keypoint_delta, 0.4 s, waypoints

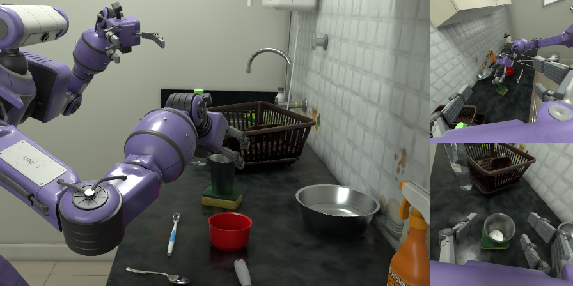R 31 356 1163, 35 58 73, 90 0 -43, 104. L -208 121 1380, 51 27 -81, -86 12 -50, 128. Camera 505, 1 28 96, 100 -3 0

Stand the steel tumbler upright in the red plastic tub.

R506522512500500501500499501 L500500500
